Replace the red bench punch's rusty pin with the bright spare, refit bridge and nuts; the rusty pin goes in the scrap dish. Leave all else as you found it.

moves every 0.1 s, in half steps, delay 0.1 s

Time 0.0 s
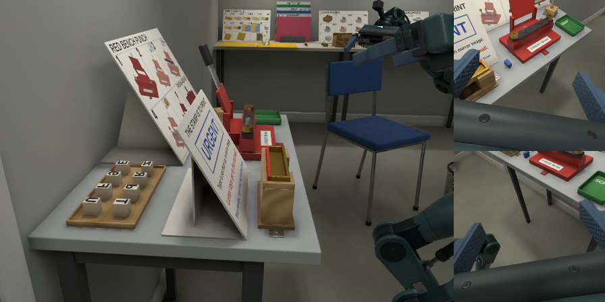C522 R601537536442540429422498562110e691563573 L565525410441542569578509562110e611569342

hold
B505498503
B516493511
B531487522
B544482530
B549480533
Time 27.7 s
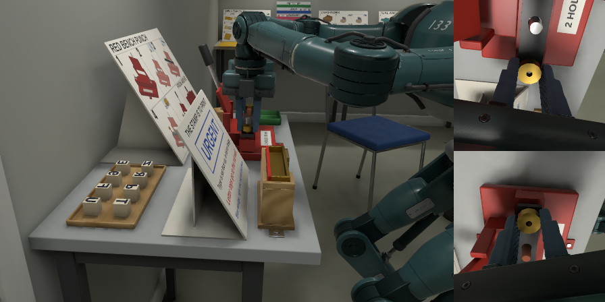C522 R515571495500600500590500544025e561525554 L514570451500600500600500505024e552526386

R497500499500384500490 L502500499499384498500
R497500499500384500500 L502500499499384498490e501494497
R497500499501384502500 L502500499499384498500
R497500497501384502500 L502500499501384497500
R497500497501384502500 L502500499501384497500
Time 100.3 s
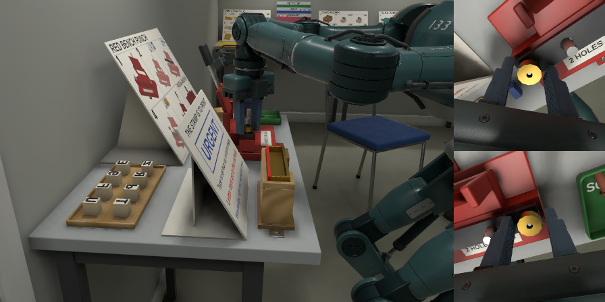C522 R515572495500600500495500600036e561527554 L514571451500600500564500577035e552525386

R500500500500384500500 L500500500500384500500
R500500500500384500500 L500502500500384500500
R500500500500384500500 L500500500500384500500
R500500500500386500500 L500500500500386500500
R500500500500384500500 L500500500500384500500e499492498
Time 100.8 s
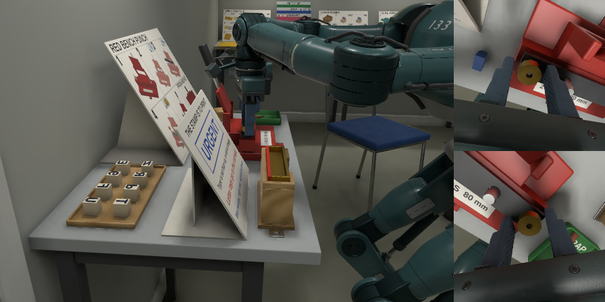C522 R515572495500600500411500546036e561526554 L514571451500600500466500594035e552525386

R500500500500384500500 L500500500501384497500
R500500500500386500500 L500500500502384499500
R500500500500388500500 L500500500500386500500
R500500500500392500500 L500500500500392500500
R500500500500412500481 L500500500499414498481
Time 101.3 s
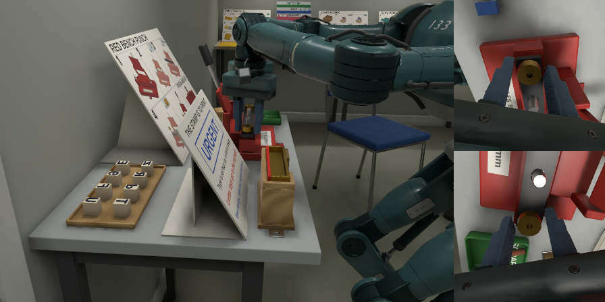C522 R515571495500600500410500456036e561526554 L514571451500600500404500527035e552525386

R500500500500478500500 L500500500499480498500
R500500500500552500500 L500500500500552500500
R500500500500596500500 L500500500501596502500
R500500500500610500500 L500500500500610500500
R500500500500616500492 L500500500500616500500
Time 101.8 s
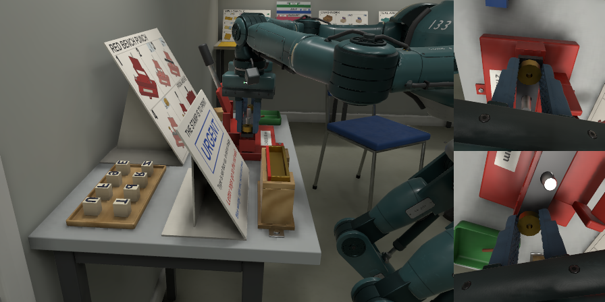C522 R515572495500600500406500466023e561526554 L514571451500600500408500538025e552525386

R500500500500616500500 L500500500501616502500
R500500500500616500500 L500500500501616502500
R500500500500616500500 L500500500501616502500
R500500500500616500500 L500500500501616502500
R500500500500616500500 L500500500501616502500
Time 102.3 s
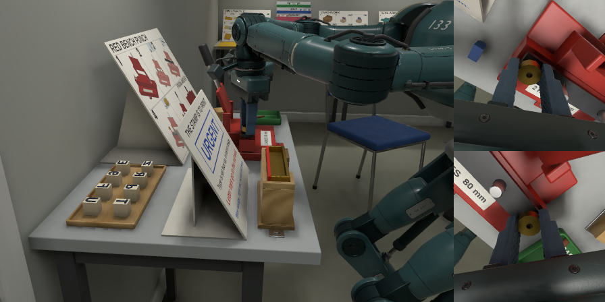C522 R515572495500600500417500556023e561526554 L514571451500600500476500597025e552525386

R500500500500616500500 L500500500500616500500
R500500500500616500500 L500500500500616500500
R500500500500616500500 L500500500500616500500
R500500500500616500500 L500500500500616500500
R500500500500614500500 L500500500500614500500
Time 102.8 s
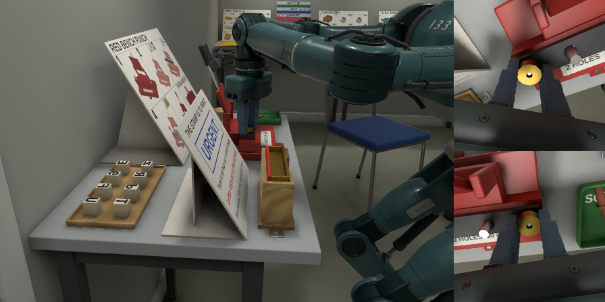C522 R515572495500600500517500599023e561527553 L514571451500600500579500561025e552525386

R500500500500616500500 L500500500500614500500
R500500500500616500500 L500500500502614499500
R500500500501614502500 L500500500502614499500
R500500500501606502500 L500500500500608500500
R500500500500588500513 L500500500500588500511
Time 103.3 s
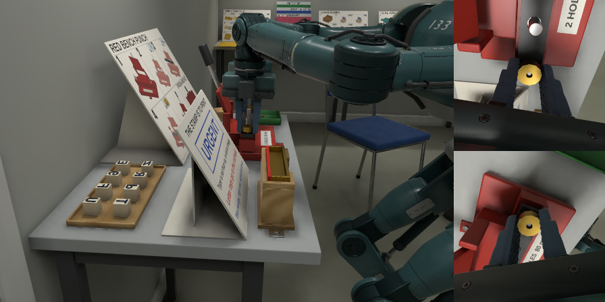C522 R515572495500600500589500545023e561528553 L514571451500600500596500473025e552525386

R500500500500520500500 L500500500500520500500
R500500500500448500500 L500500500500448500500
R500500500501404502500 L500500500500404500500
R500500500500390500500 L500500500500390500500
R500500500500386500500 L500500500500386500500
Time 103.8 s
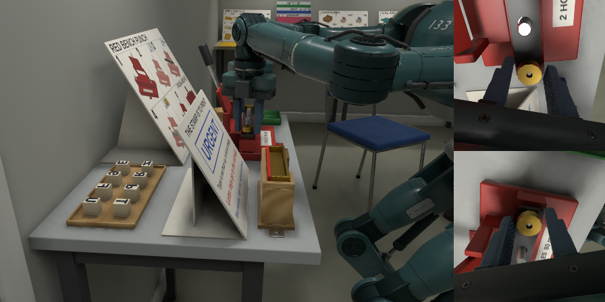C522 R515572495500600500584500554036e561528553 L514571451500600500599500484036e552525386

R500500500500384500500 L500500500500384500500
R500500500500384500500 L502500499500384500500
R500500500500384500500 L502500499500386500500
R500500500500384500500 L500500500500384500500e501496497
R500500500500384500500 L500500500499384498500
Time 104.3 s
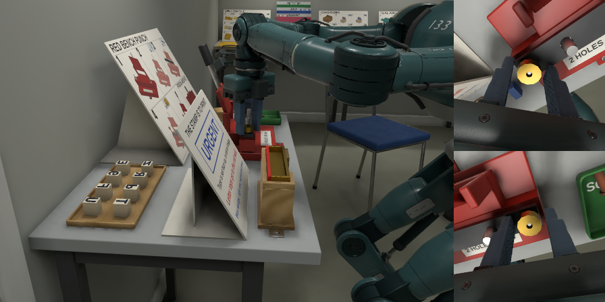C522 R515572495500600500506500600036e561527554 L514571451500600500572500570036e552525386

R500500500500386500500 L500500500499384498500
R500500500500386500500 L500500500500386500500
R500500500500384500500 L500500500500386500500
R500500500500384500500 L500500500500384500500
R500500500500384500500 L500500500500384500500
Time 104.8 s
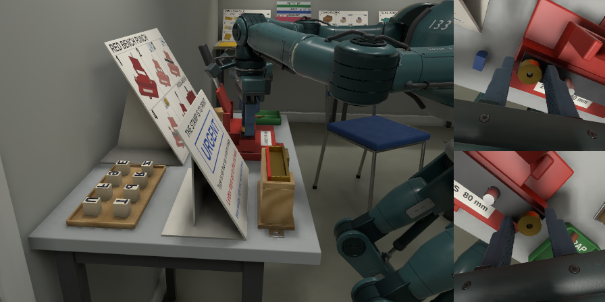C522 R515572495500600500411500546036e561526554 L514571451500600500466500594036e552525386

R500500500500384500500 L500500500500384500500
R500500500500384500500 L500500500500384500500
R500500500500386500500 L500500500499384498500
R500500500502394499500 L500500500499394498500
R500500500502404499500 L500500500500406500500e498492501
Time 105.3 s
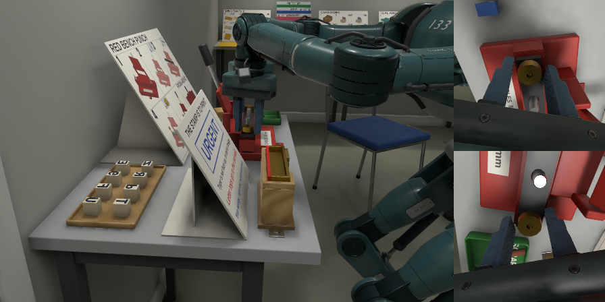C522 R515572495500600500410499456036e561526554 L514571451500600500404500528036e552526386

R500500500500440500500 L500500500500440500500
hold
hold
R500500500500500500500
hold
hold
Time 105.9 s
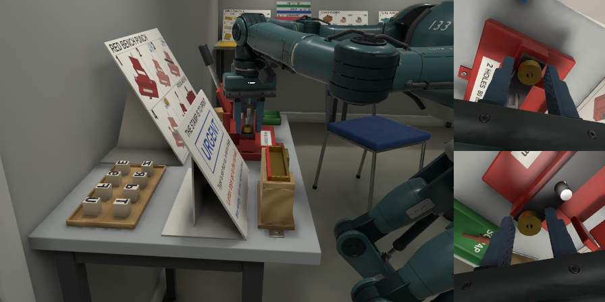C522 R515572495500600500439500421036e561526554 L514571451500600500401500484036e552525386

R500500500500546500479 L500500500500546500479
R500500500500592500500 L500500500501592502500
R500500500500614500500 L500500500501612502500
R500500500500616500500 L500500500500614500500
R500500500500616500500 L500500500500616500500
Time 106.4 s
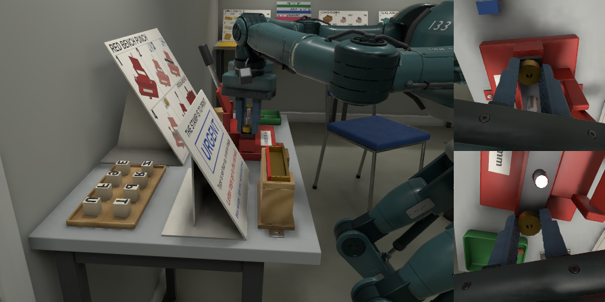C522 R515572495500600500404500472025e561526554 L514571451500600500410500544023e552525386

R500500500500616500500 L500500500500616500500
R500500500500616500500 L500500500500616500500
R500500500500612500500 L500500500500612500500
R500500500500592500500 L500500500500594500500
R500500500500574500500 L500500500501574502500
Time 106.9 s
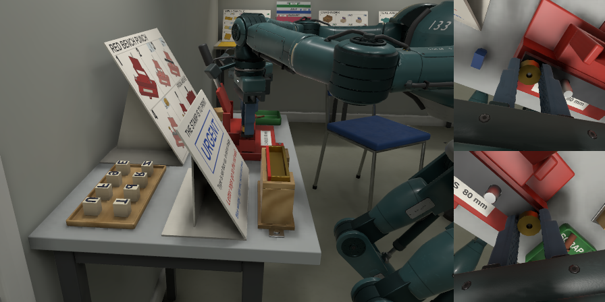C522 R515572495500600500426500567025e561527554 L514571451500600500490500600023e552525386

R500500500500568500500 L500500500501568502500
R500500500500570500500 L502500499500570500500
R500500500500572500500 L502500499500572500500
R500500500500570500500 L500500500500572500500
R500500500500572500500 L500500500500572500500
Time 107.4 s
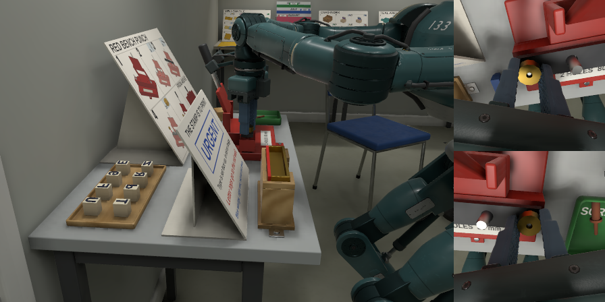C522 R515572495500600500480500598025e561527553 L514571451500600500551500586023e552525386

R500500500500572500500 L500500500501572502500
R500500500501574502500 L502500499501572502500
R500500500501570502500 L502500499500570500500
R500500500500554500500 L500500500500554500500
R500500500500486500500 L500500500500486500500
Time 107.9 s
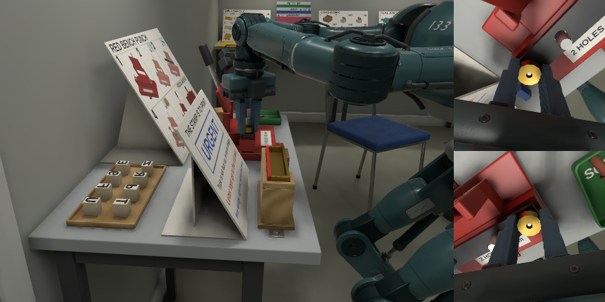C522 R515572495500600500545500589025e561528553 L514571451500600500593500537023e552525386

hold
hold
hold
hold
R500500500500514500500 L500500500500498500513
R500500500500528500500
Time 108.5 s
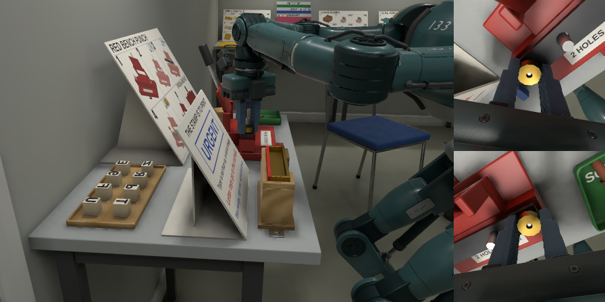C522 R515572495500600500532500595025e561528553 L514571451500600500587500550023e552525386

R500500500500542500500
R500500500500548500500
R500500500500542500500
R500500500500528500500
R500500500500488500500
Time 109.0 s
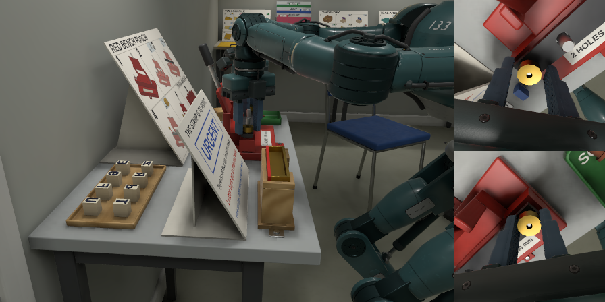C522 R515572495500600500562500579025e561528553 L514571451500600500586500550036e552525386

hold
hold
hold
hold
R500500500500498500516 L500500500500500500504
hold
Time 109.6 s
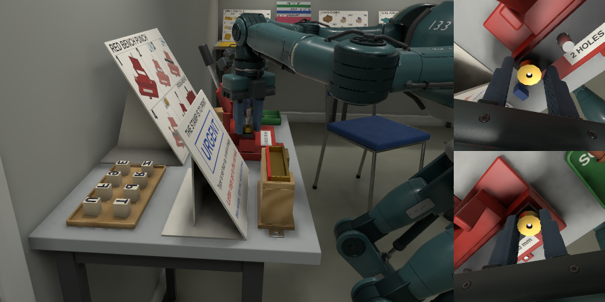C522 R515572495500600500556500583025e561528553 L514571451500600500586500550036e552525386

hold
hold
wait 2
R500496500 L500496500
R500490500 L500492500
R500482500 L502482499
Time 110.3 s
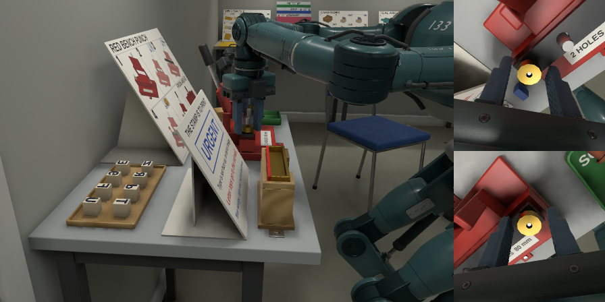C522 R515571495500600500555500583041e561528553 L514571451500600500586500550040e552524386

R503472501 L504470498
R511462504500500504500 L509460496500500504500
R522456510500500511500 L520456491500500511500
R534454517501500517500 L535452484501500517500
R547452522501500522500e526468552 L547452477501500522500
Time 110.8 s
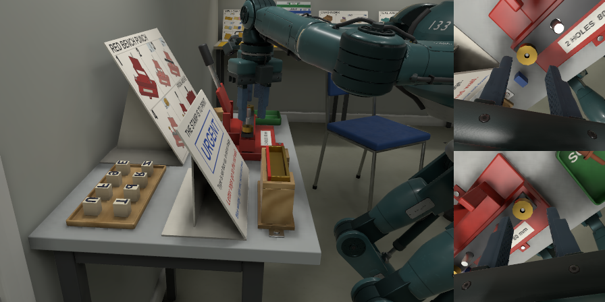C522 R519561497493600501555503583041e563523558 L518561449493600501586506550040e554520382

R557454525501500526500e534460559 L556452473501500526500
R563456527500500529500e539466561 L562454472500500529500
R563460527502500528500e537474553 L560456473500500529500
R555464525500500524500 L555462475500500524500
R542470520500500520500 L543470478500500520500
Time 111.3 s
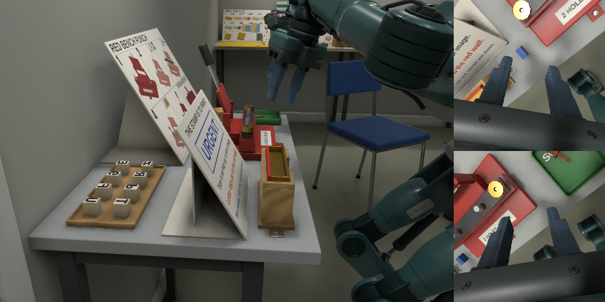C522 R533551502471596502553515583041e571516570 L532550442470595502583525550040e560515370

R528480514501500513500 L529480487499500513500
R517490508501500506500 L515488493
L505496498
L502500499500500500500
L500500500
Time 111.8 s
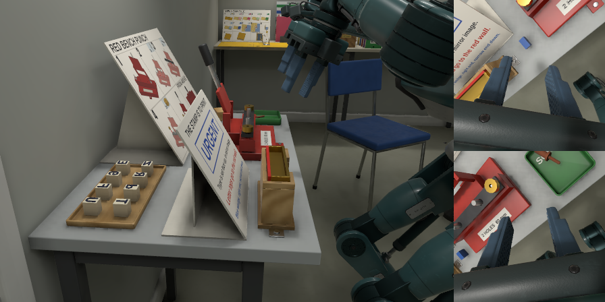C522 R539547505462593501552520583041e575514575 L537546440463593502580532550040e563513365

hold
hold
hold
hold
hold
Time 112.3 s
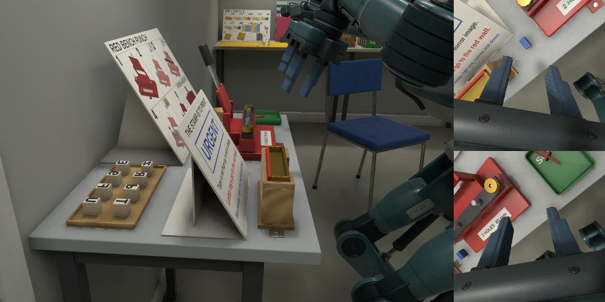C522 R539547505463593502552519583041e575514575 L537546440462593502580532550040e563513365

hold
hold
hold
hold
hold
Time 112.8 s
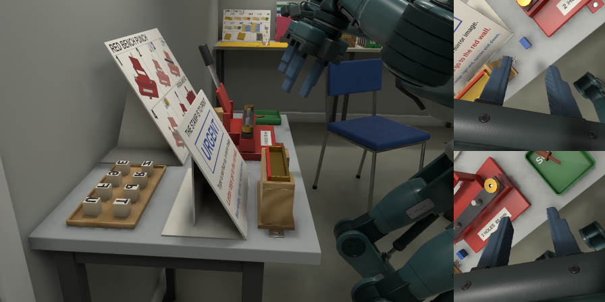C522 R539547505463593502552519583041e575514575 L537546440462593502580532550040e563513365

done
